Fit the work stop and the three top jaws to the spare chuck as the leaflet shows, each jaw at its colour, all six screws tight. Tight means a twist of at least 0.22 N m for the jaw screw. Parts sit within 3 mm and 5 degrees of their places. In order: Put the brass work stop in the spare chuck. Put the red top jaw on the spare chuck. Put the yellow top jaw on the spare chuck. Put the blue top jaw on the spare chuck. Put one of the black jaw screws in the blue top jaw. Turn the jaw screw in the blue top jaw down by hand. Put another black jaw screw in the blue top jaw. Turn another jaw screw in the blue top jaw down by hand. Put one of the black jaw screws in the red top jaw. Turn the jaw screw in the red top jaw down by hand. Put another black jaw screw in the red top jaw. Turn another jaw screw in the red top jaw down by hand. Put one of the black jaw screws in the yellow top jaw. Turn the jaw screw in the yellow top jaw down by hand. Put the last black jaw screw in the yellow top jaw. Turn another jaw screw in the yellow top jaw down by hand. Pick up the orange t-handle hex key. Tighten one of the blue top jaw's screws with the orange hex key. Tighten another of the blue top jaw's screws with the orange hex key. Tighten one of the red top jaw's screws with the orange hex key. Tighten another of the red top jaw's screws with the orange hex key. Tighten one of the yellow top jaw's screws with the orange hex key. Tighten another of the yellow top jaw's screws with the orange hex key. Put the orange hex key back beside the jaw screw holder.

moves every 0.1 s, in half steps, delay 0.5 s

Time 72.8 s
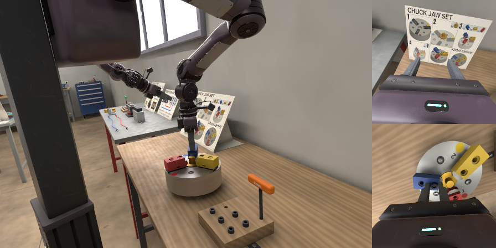C515 R496583459500600500518500402021e539477410 L470547561570557544553500415070e366456517

R502498498500386500500e498498502
R501500496500386500500e498506500
R499498496500386500500e500502500
R499498496500386500500e497500505
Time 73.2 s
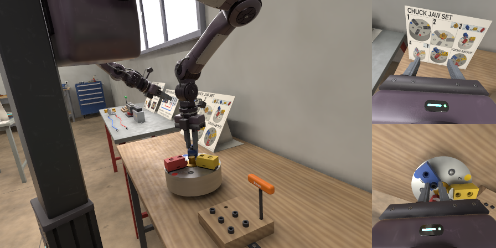C515 R497583459500600500582500442021e537468416 L470547561570557544553500415070e366456517

R500498498502384500500e497498505
R500500498502392500486e498504500
R500498498500434500500
R502498498500478500500
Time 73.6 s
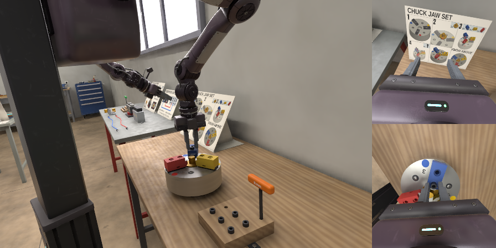C515 R497583459500600500594500535021e537466418 L470547561570557544553500415070e366456517

hold
R502500498
hold
R502500498500500500500
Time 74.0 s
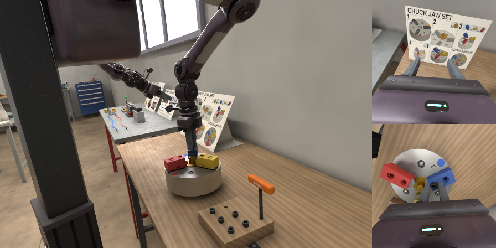C515 R496583459500600500545500589021e537466418 L470547561570557544553500415070e366456517

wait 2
R500500498500548500500
R500500498500596500500
R500500498500614500500
R500500498500616500500
R500500498500616500500
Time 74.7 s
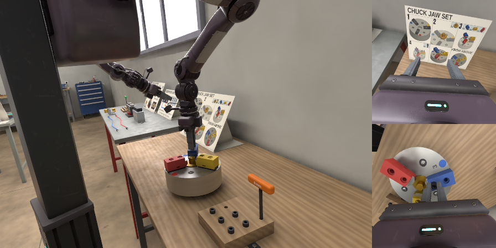C515 R496583459500600500536500593013e537466418 L470547561570557544553500415070e366456517

R500500498500614500500
R500500498500614500500
R500500498500616500500
R500500498500616500500
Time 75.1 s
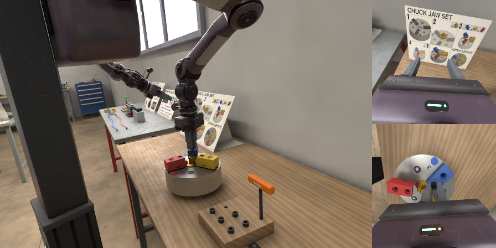C515 R496583459500600500581500559013e538472414 L470547561570557543553500415070e366456517

R500500498500614500500
R499500496500614500500
R499500496500614500500
R500500498500616500500
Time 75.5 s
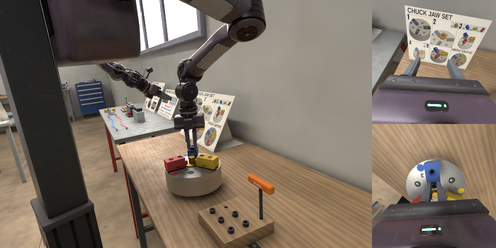C515 R496583459500600500599500487013e539480408 L470547561570557543553500415070e366456517

R500500498500616500500e492522489
R500500498500614500500e496508499
R500500498500614500500e498500502
R500500498500614500500e498500502
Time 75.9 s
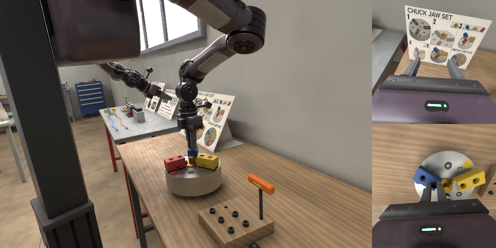C515 R496583459500600500544500410013e537488403 L470547561570557543553500415070e366456517

R500500498500614500500e501498504
R500500498500616500500e500498502
R500500498500616500500e498502500
R500500498500614500500e498500502
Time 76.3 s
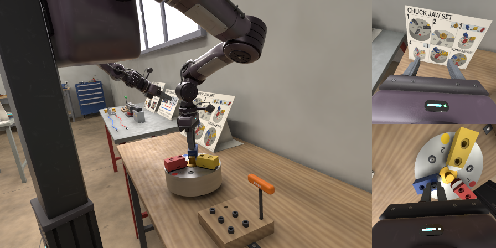C515 R497583459500600500459500409013e536493400 L470547561570557544553500415070e366456517

R500500498500614500500e498504498
R500500498500616500500
R500500498502608500514
R500500498502566500509
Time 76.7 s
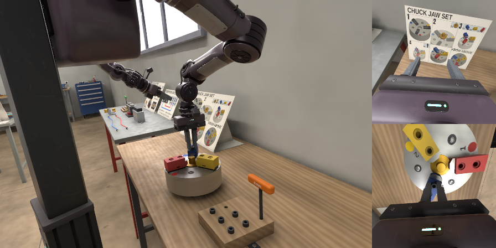C515 R496583459500600500404500473013e536493400 L470547561570557544553500415070e366456517

R500500498500522500500
R500500498500504500500
hold
R499500496
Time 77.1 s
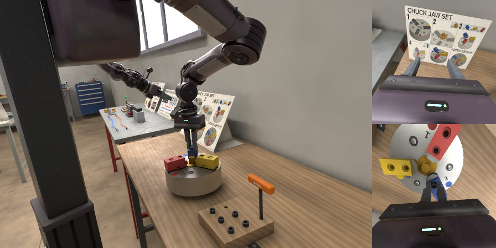C515 R496583459500600500417500556013e535495399 L470547561570557543553500415070e366456517

hold
hold
R500498498500492500500
R500498498500452500500e508482513
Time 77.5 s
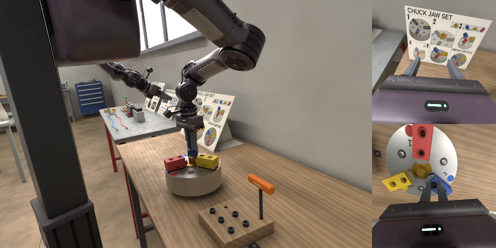C515 R496583460500600500437500578022e533497398 L470547561570557544553500415070e366456517

R500498498500408500500
R502498498500388500500
R499498496500384500500
R499498496500386500500e512466522
R500498498500386500500
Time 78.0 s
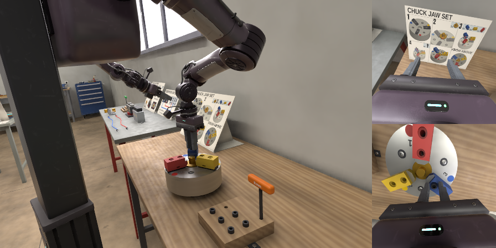C515 R496583459500600500436500577022e533497398 L470547561570557544553500415070e366456517

R500498498500384500500
R499498496500384500500
R499498496500386500500e504462526
R500498498500386500500
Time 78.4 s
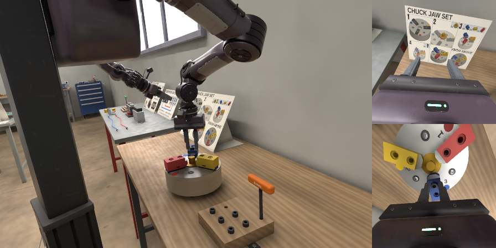C515 R497583459500600500400500510022e536492401 L470547561570557544553500415070e366456517

R502498498500386500500
R500500498500384500500
R500498498502384500500e496460527
R501498496502386500500
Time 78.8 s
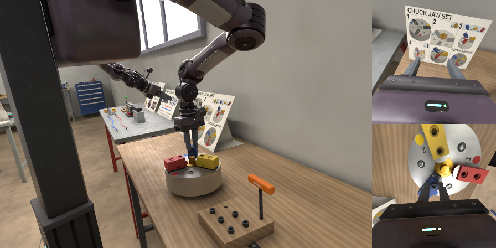C515 R496583459500600500429500430022e538484405 L470547561570557544553500415070e366456517

R499498496500386500500
R499498496500386500500
R500498498500386500500e491474520
R500498498500384500500e494488511
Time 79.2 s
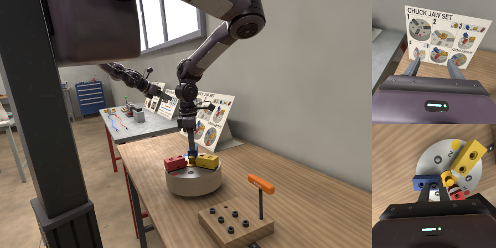C515 R497583459500600500496500400022e538477411 L470547561570557544553500415070e366456517

R500498498500384500500e498498502
R501498496500386500500e500502500
R501500496500386500500e498500502
R502498498502384500500e498500502
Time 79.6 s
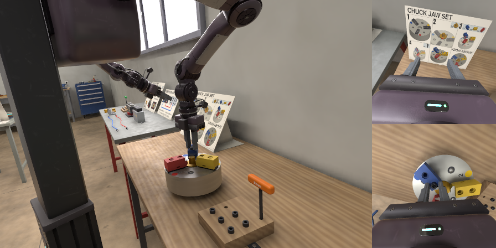C515 R496583459500600500574500433022e537468416 L470547561570557544553500415070e366456517

R500498498502386500500e500506498
R499498496500394500486
R499500496500432500500e493492509
hold
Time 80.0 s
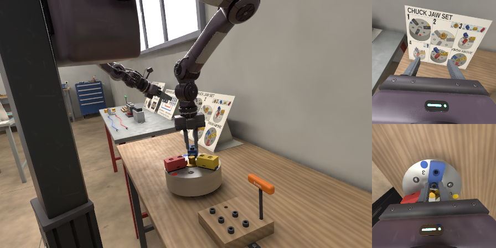C515 R496583460500600500599500514022e537466418 L470547561570557544553500415070e366456517

hold
hold
hold
hold
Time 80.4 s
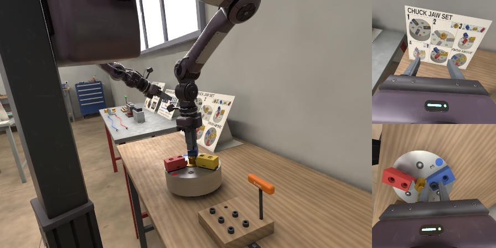C515 R497583459500600500546500589022e537465418 L470547561570557544553500415070e366456517

hold
R500498498500548500500
R500498498500596500500
R500498498500614500500
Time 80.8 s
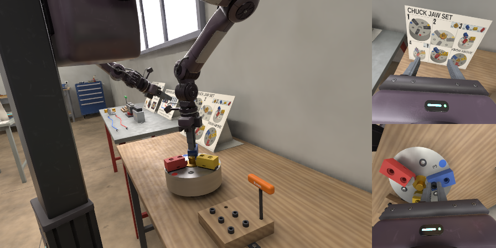C515 R496583459500600500536500593013e536465418 L470547561570557544553500415070e366456517

R500498498500614500500
R500498498500614500500
R500498498502614500500
R500498498502616500500
R500498498500616502500
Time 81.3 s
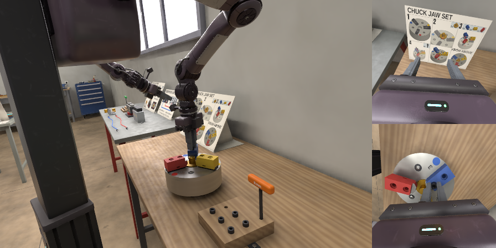C515 R496583459500600500574500567013e538469416 L470547561570557543553500415070e366456517

R500498498500614502500
R500498498500614500500
R500498498500614500500e493528485
R500498498502614500500
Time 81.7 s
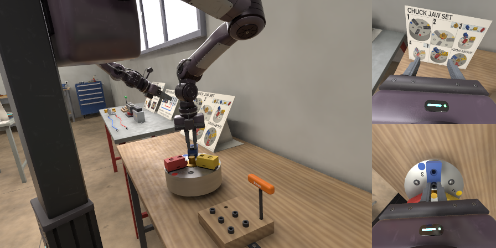C515 R496583459500600500599500486013e539478410 L470547561570557543553500415070e366456517

R500498498500614500500
R500498498500616500500
R499498496500616500500e495510495
R499498496500614500500e500500502
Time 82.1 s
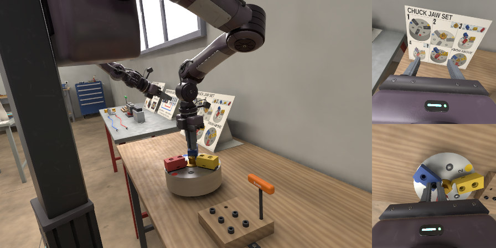C515 R496583459500600500553500415013e538486404 L470547561570557543553500415070e366456517

R499498496500614500500e498500502
R500498498500616500500e498500502
R499498496500616500500e498502500
R499498496500614500500e500500502
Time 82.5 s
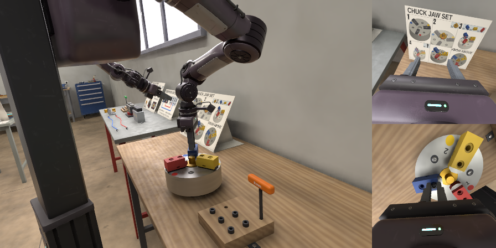C515 R496583459500600500480500402013e536493400 L470547561570557543553500415070e366456517

R499498496500614500500e501496504
R499498496500614500500e498498502
R499498496500614500500
R499498496500608500515
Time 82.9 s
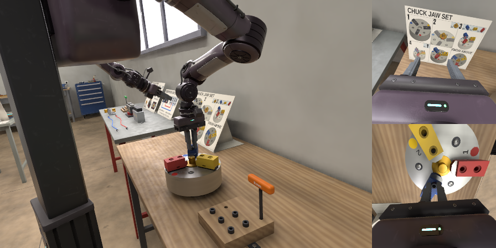C515 R496583459500600500407500463013e536493400 L470547561570557544553500415070e366456517

R499498496500568500508
hold
hold
R499498496500500500500
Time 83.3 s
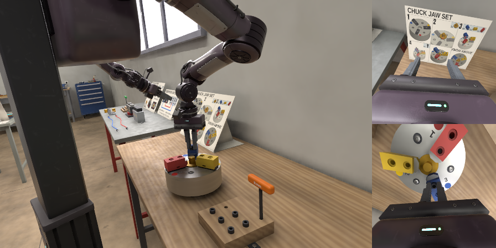C515 R496583459500600500411500546013e536493400 L470547561570557543553500415070e366456517

hold
hold
hold
R500500498502492500500
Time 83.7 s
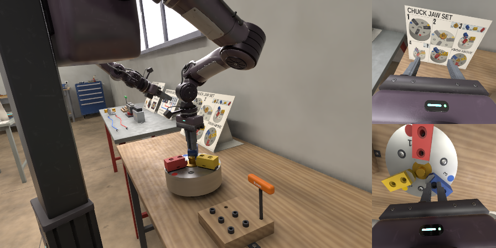C515 R496583459500600500437500578015e534497398 L470547561570557543553500415070e366456517

R500498498502452500500e510482513
R502498498500408500500
R500498498500388500500
R500498498500386500500
R500498498500386500500e508466523
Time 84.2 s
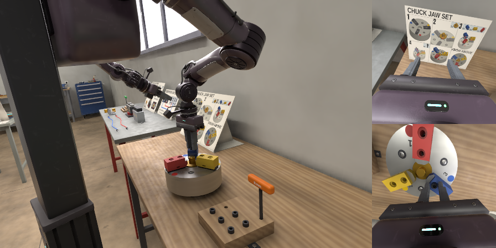C515 R496583459500600500437500578021e534497398 L470547561570557543553500415070e366456517

R499498496500384500500
R499498496500384500500
R500498498500386500500
R500498498500386500500e503462528
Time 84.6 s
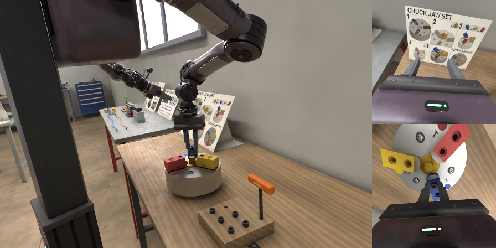C515 R496583459500600501402500521021e536492400 L470547561570557544553500415070e366456517

R499498496500386500500
R501498496500386500500
R500498498502386500500
R500498498502384500500e495458531
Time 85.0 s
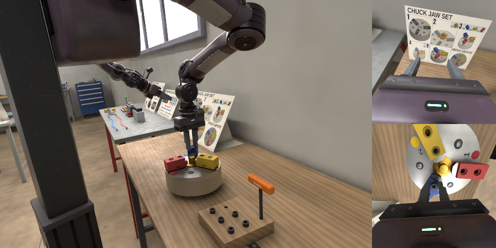C515 R496583459500600500421500438021e538485405 L470547561570557544553500415070e366456517

R499498496500384500500
R500498498500386500500
R500498498500386500500e491472520
R502498498502386500500e492484513
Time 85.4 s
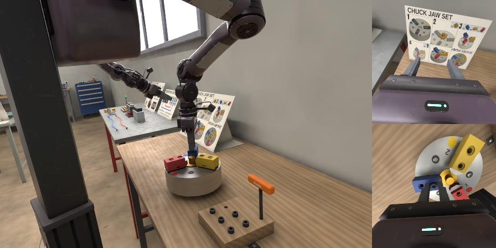C515 R496583459500600500496500400021e539477410 L470547561570557544553500415070e366456517

R499498496502386500500e495496507
R501498496500386500500e498502502
R499498496500386500500e498500502
R500498498500384500500e496504503
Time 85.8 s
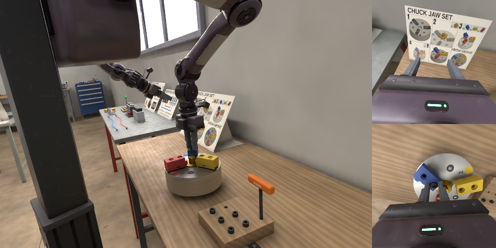C515 R496583460500600500575500433021e537469416 L470547561570557544553500415070e366456517

R500500498500384500500e497496505
R502500498502386500500e498498502
R500498498502394500486e500508498
R499498496500434500500
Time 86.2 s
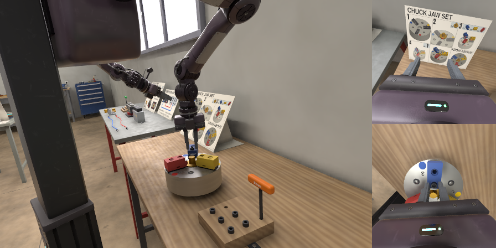C515 R497583459500600500599500514021e537466417 L470547561570557544553500415070e366456517

R501498496500476500500e500506498
hold
hold
hold
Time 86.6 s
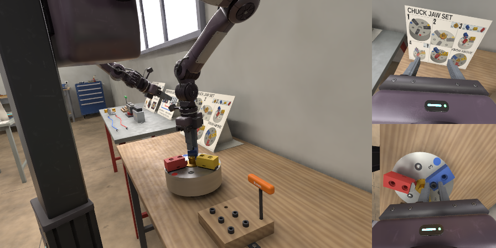C515 R497583460500600500554500584021e537466418 L470547561570557543553500415070e366456517

hold
hold
hold
hold
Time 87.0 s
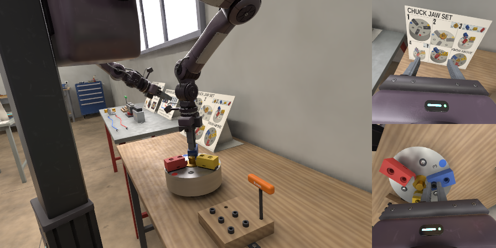C515 R497583459500600500536500593013e537467417 L470547561570557543553500415070e366456517

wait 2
R500498500500548500500
R500498500500598500500
R500498500502614500500
R500498500502616500500
R500498500502616500500
R500498500502616500500
R500498500502616500500
R500498500502616500500
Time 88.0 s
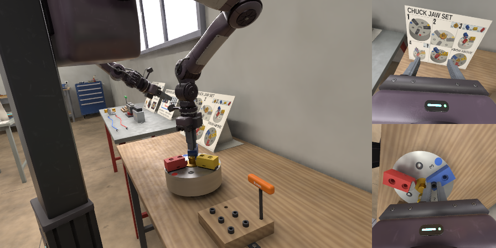C515 R497583459500600500566500575013e538471415 L470547561570557543553500415070e366456517

R500498500502616500500
R500498500502618500500e495530483
R500498500502618500500
R500498500502616502500
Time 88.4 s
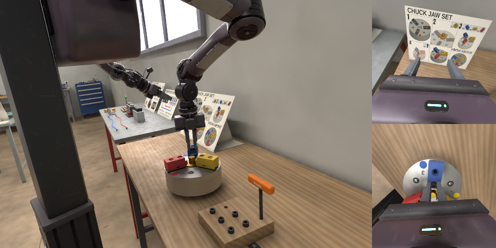C515 R496583459500600500600500498013e539479409 L470547561570557543553500415070e366456517

R502498500502616502500
R502498498500616500500e495512493
R502498498500616500500e496504501
R502498498500616500500e498500502
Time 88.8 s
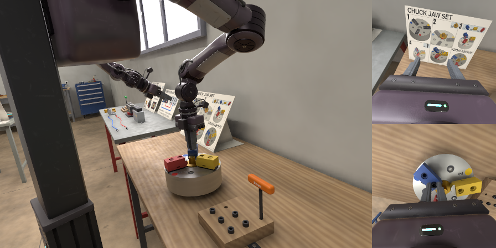C515 R496583459500600500571500429013e538487404 L470547561570557543553500415070e366456517

R502498498500616500500e499500504
R502498498500614500500e496502503
R502498498500614500500e497500505
R500498498500616500500e499498504
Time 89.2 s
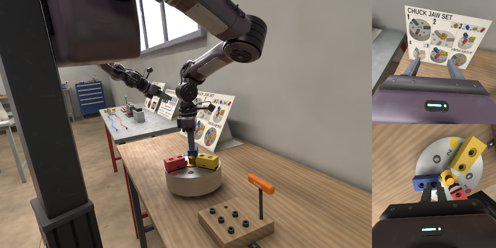C515 R496583459500600500480500402013e536492400 L470547561570557544553500415070e366456517

R500498498500614500500e499498504
R500498498500614500500
R500498498500616500500
R500498498500608500515e488524488
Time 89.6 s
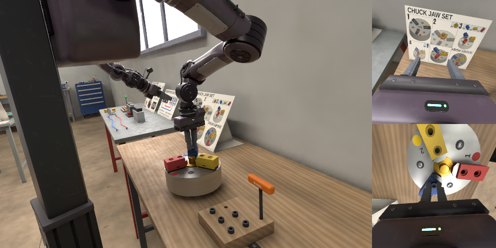C515 R496583460500600500418500443013e536493400 L470547561570557543553500415070e366456517

R500498498500566500510
R500498498502522500500
hold
hold
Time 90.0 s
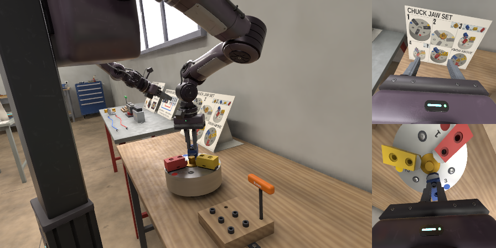C515 R497583460500600500407500537013e535494400 L470547561570557543553500415070e366456517

hold
hold
hold
hold
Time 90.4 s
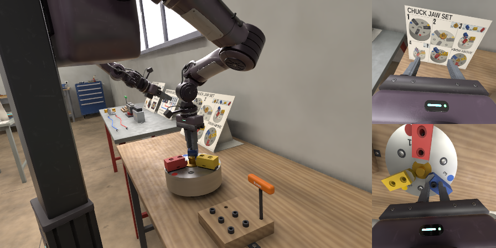C515 R497583460500600500437500578028e533497398 L470547561570557543553500415070e366456517

R501486492500496500500
R502472486500486500503e517476505
R503472471500464500500e535454502
R508480450500442500500e536464482
R512490427500422500500
R514496411498408500500
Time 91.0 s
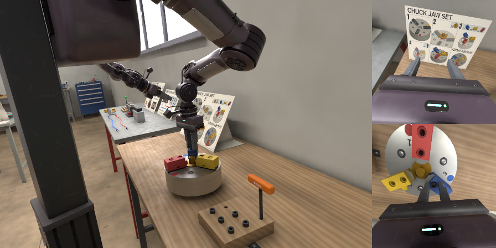C515 R497583460500600500437500577023e534497397 L470547561570557543553500415070e366456517

R515498404498402500500
R515500404500400500500
R515500406500398500500
R515500406500398500500e525462431
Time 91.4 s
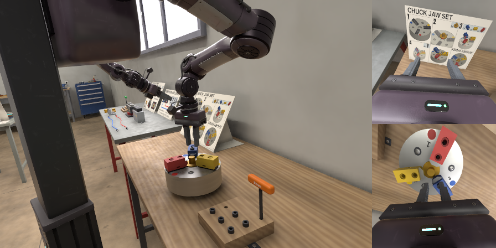C515 R497578454500600501419500559026e540491395 L470547561570557543553500415070e366456517

R517502406500398500500e521458428
R517504404500400500500e513462421
R515510406500402500500e507464422
R514516411500402500500e500468427
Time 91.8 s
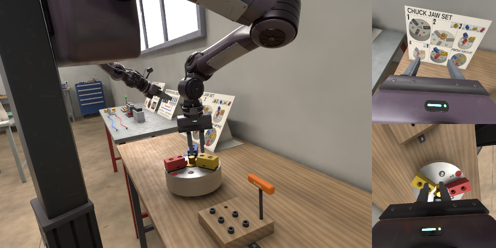C515 R501578431500600500402500481026e547486381 L470547561570557544553500415070e366456517

R513530421500404500500e496476438
R511544429500406500500e494486448
R508552448500414500500e490504463
R507554466502426500500e483522472
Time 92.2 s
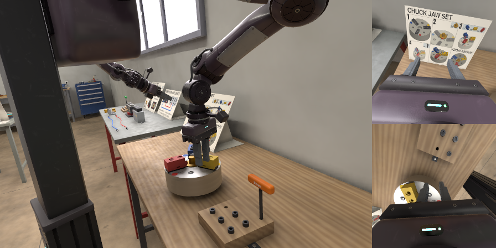C515 R504578414500600500435500424026e551477364 L470547561570557543553500415070e366456517

R503550481502448500500e485526484
R501540492500472500500e490526500
R498524498
hold
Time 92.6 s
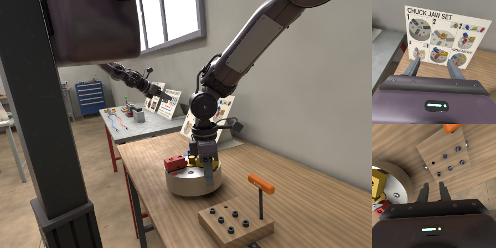C515 R507586395500600500510500400026e551472350 L470547561570557544553500415070e366456517

R500500498502500500500
hold
hold
hold
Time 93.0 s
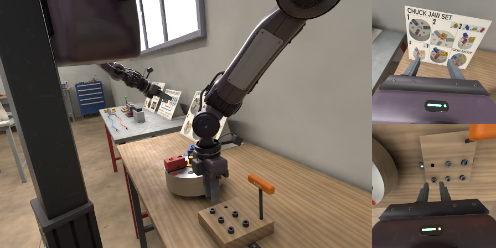C515 R507596392500600500541500409026e548477346 L470547561570557544553500415070e366456517

hold
R498510498
R497522496500500498500
R497528496
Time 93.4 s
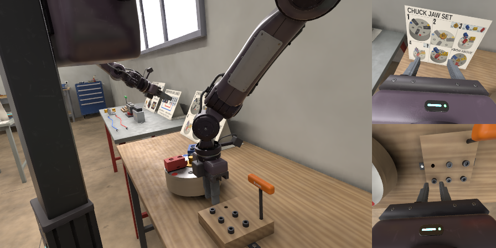C515 R507597392500600501542501409026e548478346 L470547561570557544553500415070e366456517

R498528498500500500500
R498528498
R498522498
R500512498
R500504498
